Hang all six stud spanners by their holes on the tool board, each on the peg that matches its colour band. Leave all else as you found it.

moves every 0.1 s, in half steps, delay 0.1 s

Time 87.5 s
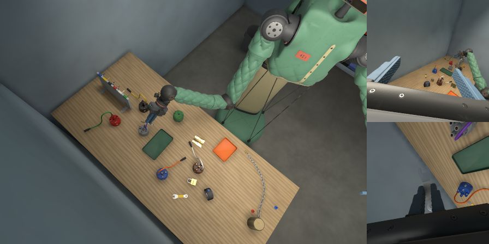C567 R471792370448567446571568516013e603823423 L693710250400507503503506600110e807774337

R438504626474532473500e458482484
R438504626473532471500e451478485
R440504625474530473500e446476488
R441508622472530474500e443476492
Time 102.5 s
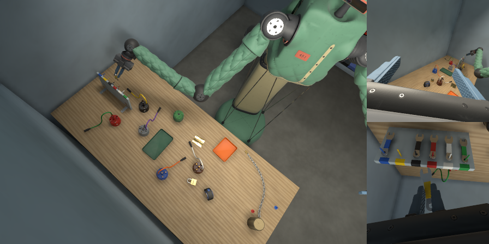C567 R417798449451573452583521448013e554799424 L693710250400507502503506600110e807774337

R448550598482520480500e440466553
R465578566487516484500e467484540
R479600534492512489500e491502525
R489604506494508494500e506512515
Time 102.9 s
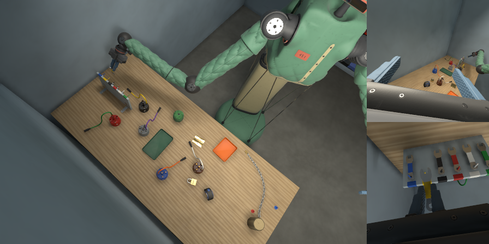C567 R407812466456573449578503437013e541792435 L693709250400507502503507600110e807774337

R492588498498504496500e507512512
R494566494499502498500e505508509
R495546496e503506505
R499522498
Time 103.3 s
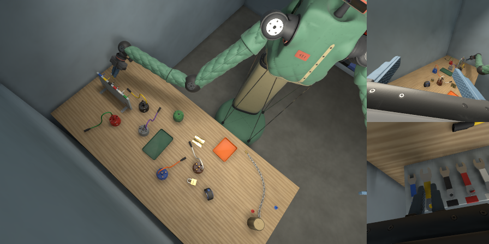C567 R405829466456573448576499435013e542794439 L693710250400507503503506600110e807774337

hold
hold
hold
R496498488
R490502478
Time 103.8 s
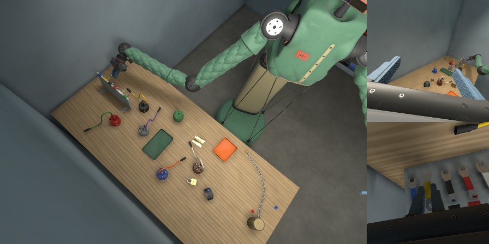C567 R405831465456574448576500435013e542795439 L693710250400507503503506600110e807774337

R488502477
R489500483
R487496484
R486498482
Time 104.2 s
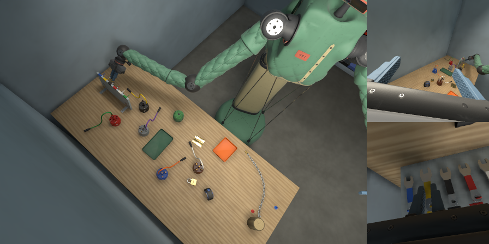C567 R402833461456574449576500435013e541794439 L693710250400507503503506600110e807774337

R490498485
R492500489
hold
hold
